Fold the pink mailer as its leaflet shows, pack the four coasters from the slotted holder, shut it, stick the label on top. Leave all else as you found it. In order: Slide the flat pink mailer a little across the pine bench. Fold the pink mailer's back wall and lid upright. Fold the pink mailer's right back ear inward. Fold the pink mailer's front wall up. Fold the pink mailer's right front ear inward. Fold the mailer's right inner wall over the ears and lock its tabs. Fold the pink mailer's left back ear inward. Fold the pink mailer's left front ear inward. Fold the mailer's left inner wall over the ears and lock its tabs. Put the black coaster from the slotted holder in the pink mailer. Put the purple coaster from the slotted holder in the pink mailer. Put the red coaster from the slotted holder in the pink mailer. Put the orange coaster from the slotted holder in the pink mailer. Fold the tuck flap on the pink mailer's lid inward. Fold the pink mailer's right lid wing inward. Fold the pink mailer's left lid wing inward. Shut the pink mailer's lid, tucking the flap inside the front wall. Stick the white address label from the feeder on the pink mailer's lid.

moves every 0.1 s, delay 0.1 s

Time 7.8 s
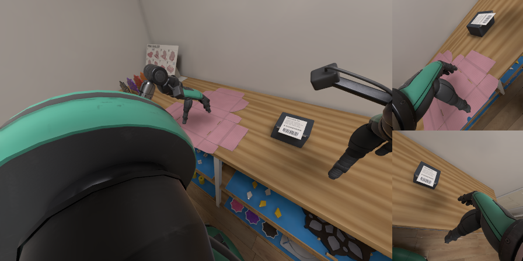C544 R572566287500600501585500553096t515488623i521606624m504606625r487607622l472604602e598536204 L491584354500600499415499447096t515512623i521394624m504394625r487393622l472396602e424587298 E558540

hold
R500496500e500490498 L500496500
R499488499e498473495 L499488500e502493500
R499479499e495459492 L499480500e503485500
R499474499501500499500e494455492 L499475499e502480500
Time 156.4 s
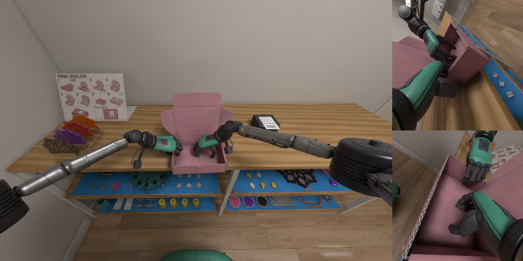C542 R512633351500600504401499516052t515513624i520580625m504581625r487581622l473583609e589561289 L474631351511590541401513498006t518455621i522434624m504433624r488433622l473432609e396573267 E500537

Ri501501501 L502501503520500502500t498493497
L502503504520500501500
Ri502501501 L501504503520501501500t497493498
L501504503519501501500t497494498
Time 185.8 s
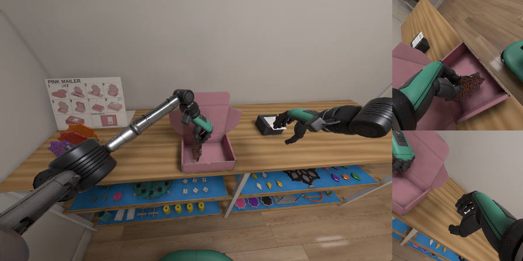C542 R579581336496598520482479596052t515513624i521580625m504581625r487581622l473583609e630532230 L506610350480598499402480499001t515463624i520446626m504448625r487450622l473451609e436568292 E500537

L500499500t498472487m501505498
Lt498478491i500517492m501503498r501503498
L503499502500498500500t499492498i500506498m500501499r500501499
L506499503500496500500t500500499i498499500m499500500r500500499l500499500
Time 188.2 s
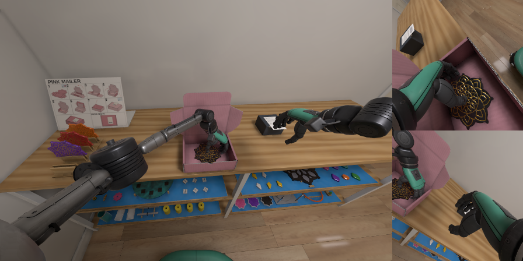C542 R579581336496598521482479596052t515513624i521580625m504581625r487581622l473583609e630532230 L526630353480598498402480492061t515491624i521415625m504416626r487414622l473413609e457566293 E500537

hold
hold
hold
Lm500500499
L499488500t500494500i500506500m500506499r500505500l500507500
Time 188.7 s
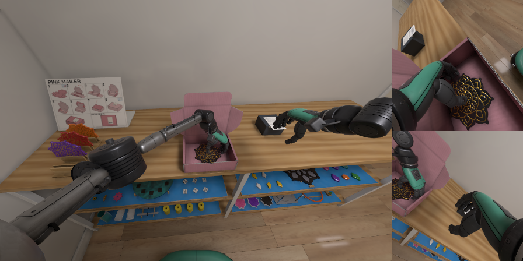C542 R579581336496598521482479596052t515513624i521580625m504581625r487581622l473583609e630532230 L527630353481598498402481492061t515491624i521415625m504415626r487414622l473413609e457565293 E500537

L498466499t500488500i500512500m500511500r500511500l500512500e485487507
L490453498500497499500t500495500i500502500m500501500r500506500l500505500e470485509
L477455496501493496500t501486499i499506500m500503500r500506500l500503500e454491505
L465463494501489493500t500499500i500503500m500503500l500502500
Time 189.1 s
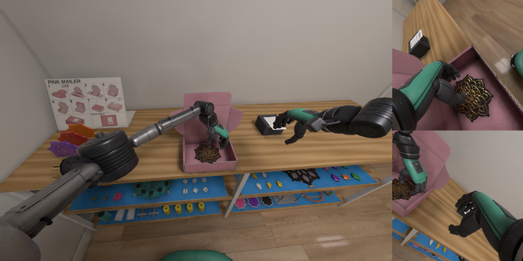C542 R579581336496598521482479596052t515513624i521580625m504581625r487581622l473583609e629532230 L524616352482598499402482489046t515483624i521422625m504421625r487423622l473422609e444561296 E500537

L457468492501487491500t500497500i500505500m500505500r500504500
L453474491501485491500i500503500m500505500
L452476492501483492500t500491499i500505500m500501500l500501500
L453479492501482494500t500499500i500501500m500502500
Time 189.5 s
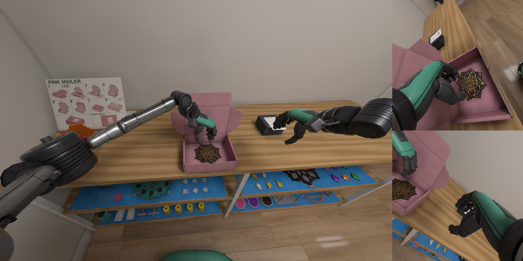C542 R579582336496598521482479596052t515513624i521580625m504581625r487581622l473583609e630532230 L506603349495600500405495469038t515479624i521427625m504426625r487426622l472424609e418562289 E500537

L453482492501482496500t500495499i500504499m500502499
L454486492500482498500t500504501i500498500m500501500e459492477
L456489492499482500500
L457489493499481500500
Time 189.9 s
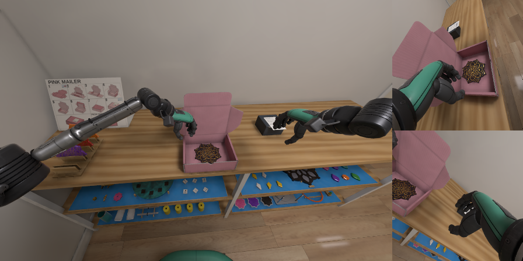C542 R579581336496598520482479596052t515513624i521580625m504581625r487581622l473583609e630532230 L487596346500600501417501444033t515476624i521429625m504428625r487426622l472425609e400559279 E500537

L457489493499481500500t500502500
L455490493500482500500
L452491494500482500500
L450493496499484500500
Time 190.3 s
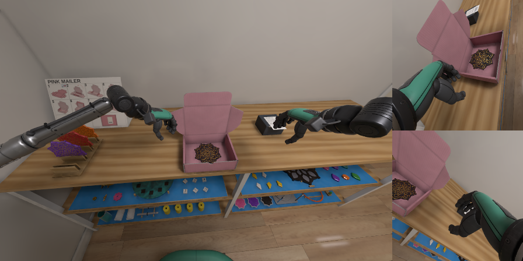C542 R579581336496598521482479596052t515513624i521580625m504581625r487581622l473583609e630532230 L467592343501600501436501423037t515479624i521427625m504427625r487426622l472425609e387555266 E500537

L448496498499486501500
L446498499500488501500
L446499500500489500500
L446500500500490500500
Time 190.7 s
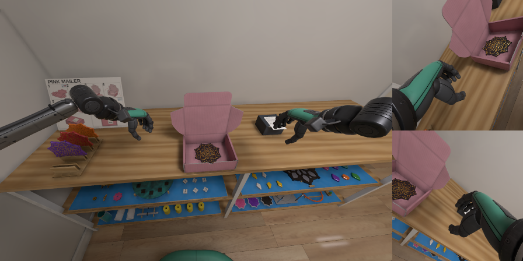C542 R579581336496598521482479596052t515513624i521580625m504581625r487581622l473583609e630532230 L445590342500600500453500412037t515479624i521427625m504427625r487426622l472425609e379549253 E500537

L446500500500490500500
L446499500500490500500
L446499501500489500500
L446500501500489501500
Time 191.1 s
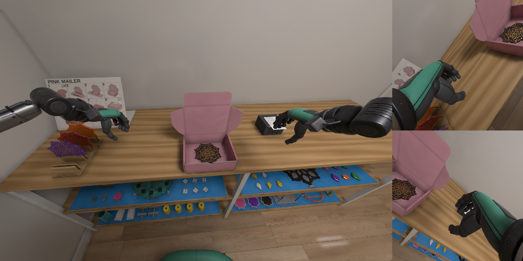C542 R579581336496598521482479596052t515513624i521580625m504581625r487581622l473583609e630532230 L422590342501600500467501406037t515479624i521427625m504427625r487426622l472425609e375543242 E500537

L446500500499490501500
L446499500500490500500
L446499500500489500500
L446500500500489501500
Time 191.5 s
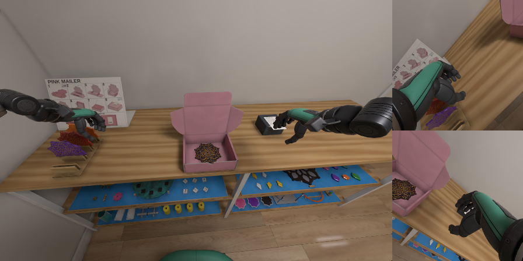C542 R579581336496598521482479596052t515513624i521580625m504581625r487581622l473583609e630532230 L401590343501600500480500402037t515479624i521427625m504427625r487426622l472425609e374540237 E500537

L447500500500490501500
L447499500500490500500
L446499500500489500500
L448504500500489501500
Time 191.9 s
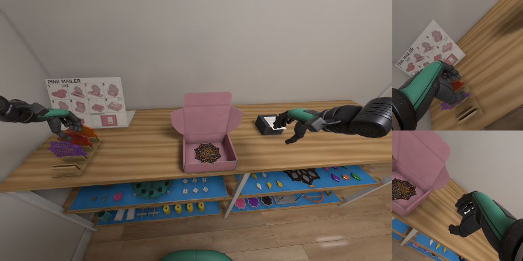C542 R579581336496598521482479596052t515513624i521580625m504581625r487581622l473583609e630532230 L375590343501600500498500400037t515479624i521427625m504427625r487426622l472425609e373538234 E500537

L453510500500491501500
L466511500500494500500
L484506500
L497501500501499501500
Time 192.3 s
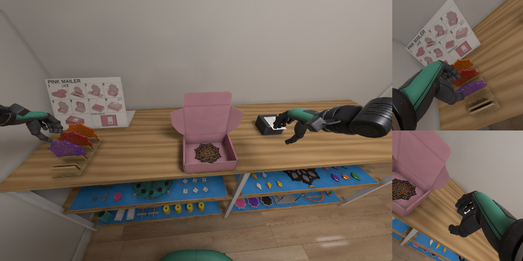C542 R579581336496598521482479596052t515513624i521580625m504581625r487581622l473583609e630532230 L359594343501600500509499400037t515479624i521427625m504427625r487426622l472425609e374539236 E500537

hold
hold
L500509500t500495500i500505500m500505500r500505500l500505500
L500519500
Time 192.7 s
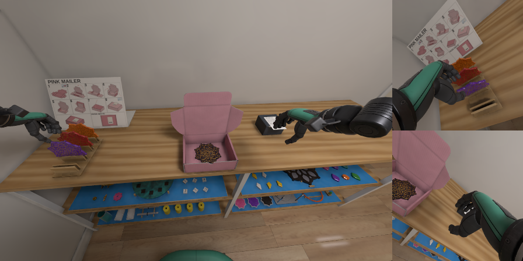C542 R579581336496598521482479596052t515513624i521580625m504581625r487581622l473583609e630532230 L358594343500600501510501400037t515479624i521427625m504428625r487427622l472425609e373540236 E500537

L500524500i500505500m500505500r500506500l500505500
L500523500t500496500i500505500m500505500r500506500l500505500
L500523499t500496500i500505500m500505500r500506500l500505500
L500521499t500496500i500505500m500505500r500506500l500505500
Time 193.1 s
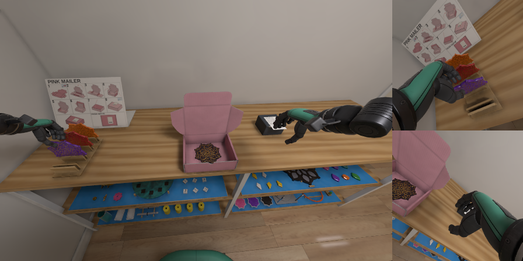C542 R579581336496598521482479596052t515513624i521580625m504581625r487581622l473583609e630532230 L358604343500600500510500400024t515473624i521434625m504434625r487434622l472432609e374542237 E500537

L500513500t500496500i500505500m500505500r500506500l500505500
L500504500t500496500i500505500m500505500r500506500l500505500
Lt500496500i500505500m500505500r500506500l500505500
Lt500496500i500506500m500505500r500506500l500505500
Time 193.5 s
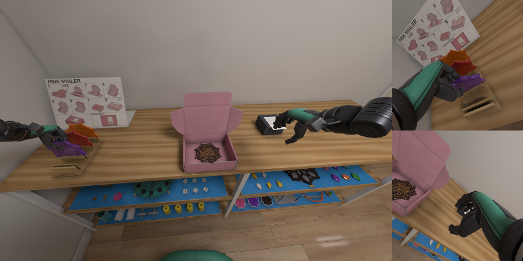C542 R579581336496598521482479596052t515513624i521580625m504581625r487581622l473583609e630532230 L358609343500600500510500400015t515469624i521439626m504440625r487441622l472437609e374543237 E500537

Lt500496500i500506500m500505500r500506500l500505500
Lt500495500i500506500m500505500r500501499l501505500
Lt499495500i500506500m500501500l501505500
Lt500495498i500504498m500502499r500503499l500506500
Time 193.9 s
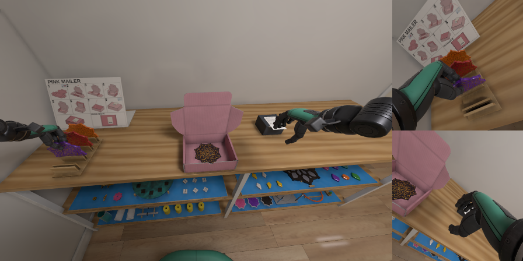C542 R579581336496598521482479596052t515513624i521580625m504581625r487581622l473583609e630532230 L358609343500600501510501400005t515465625i521446626m504445626r487445622l472444609e374543237 E500537

Lt502483493i499510495m500505497r501503499
L500499499t503472487i498516492m501509495r501504498l501502499
L500494499t504469485i498517492m501509495r501505498l502502499
L500487499i499518492r500504498
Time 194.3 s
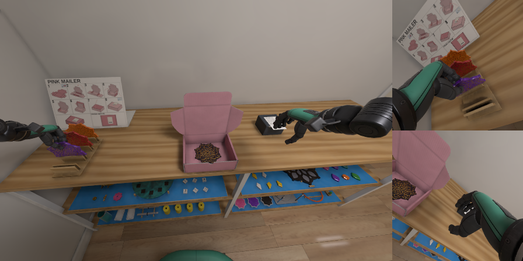C542 R579581336496598520482479596052t515513624i521580625m504581625r487581622l473583609e630532230 L358609343500600500509500400002t515463624i521447625m504446625r488445622l471447609e374543237 E500537

L500480499m500509496
L500477499
L500471500
L501465501
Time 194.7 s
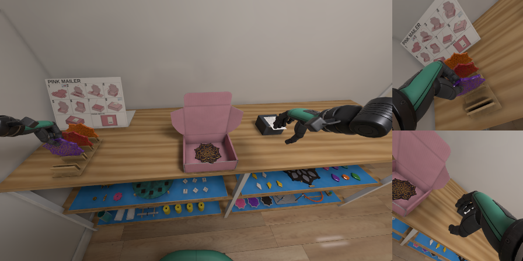C542 R579581336496598521482479596052t515513624i521580625m504581625r487581622l473583609e630532230 L358601343500600500509500400001t515463624i519447625m504446625r487446621l472448609e373540236 E500537

L500462500499499500500
L500465499t502471486i500520491r501500500
L500478499
hold
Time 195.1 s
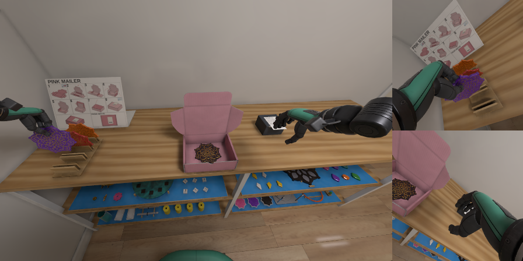C542 R579581336496598521482479596052t515513624i521580625m504581625r487581622l473583609e630532230 L358586343500600500510500401001t517462623i522446626m504447625r488447621l473449609e373538235 E500537

hold
hold
hold
L501499500
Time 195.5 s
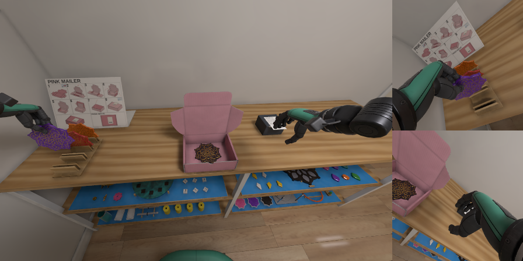C542 R579581336496598521482479596052t515513624i521580625m504581625r487581622l473583609e630532230 L358585343500600500510500400001t518462624i524446626m504447625r488446621l473449609e373538235 E500537

hold
Lt499471486l501501500
hold
hold
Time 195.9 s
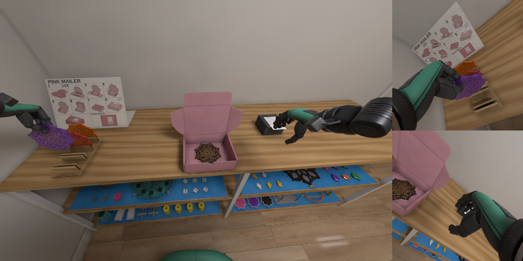C542 R579581336496598521482479596052t515513624i521580625m504581625r487581622l473583609e630532230 L358585343500600500510500400001t518462624i524446626m504447625r488446621l473449609e373538236 E500537

L524499499500508500500r499501500l502502499
L547499497500515500500
L556499496500516500500
L556499497500514500500
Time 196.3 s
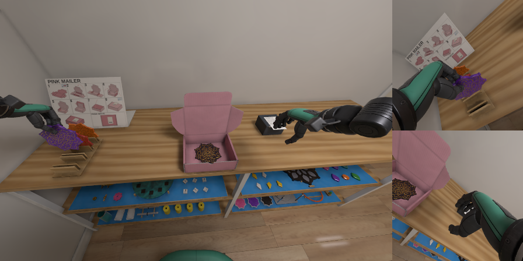C542 R579581336496598521482479596052t515513624i521580625m504581625r487581622l473583609e630532230 L371585342500600500496500400001t518462624i524446626m504447625r487446621l474449609e373537234 E500537

L556500499500513499500
L556501500500512499500
L556500500500512499500t498471486i495520490l502501499
L556500499500512500500
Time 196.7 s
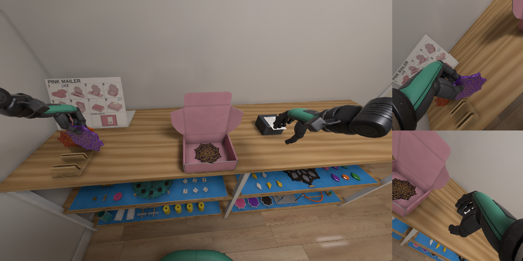C542 R579581336496598521482479596052t515513624i521580625m504581625r487581622l473583609e630532230 L397585341500600500475500403001t518462624i524446626m504447625r487446621l474449609e373538235 E500537

L556500499500512500500
L556499500499512499500m501509495l502500500
L556499500499512499500
L556500501500512500500
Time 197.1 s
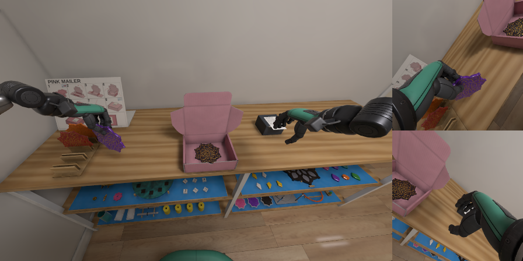C542 R579581336496598521482479596052t515513624i521580625m504581625r487581622l473583609e630532230 L422585341500600499458500409001t517462624i523446626m504447625r487446621l474448609e375545243 E500537

L555499502500514500500e511516529
L556499504499515500500e515516534
L556498506499516501500e520517538
L556498506498517501500e524516540
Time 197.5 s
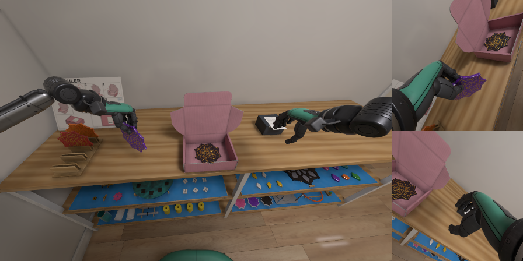C542 R579581336496598521482479596052t515513624i521580625m504581625r487581622l473583609e630532230 L446585343499600499439498420001t517462624i523446626m504447625r487446621l474448609e382552258 E500537

L555498507498518501500t498472487i496521490l502501499
L555499507499518501500
L555499507499518501500
L554500506499518502500r501501500l501500499
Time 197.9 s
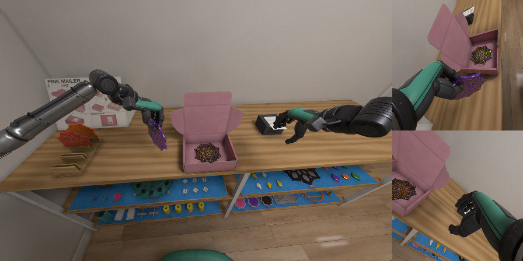C542 R579581335496598521482479596052t515513624i521580625m504581625r487581622l473583609e630532230 L469584345496600497420495440001t517462624i522446626m504447625r487446621l475448608e395557275 E500537

L552502506499518503500
L550503507499519503500
L549504507499519503500r500501500l501499500
L548505506499519503500e543494524
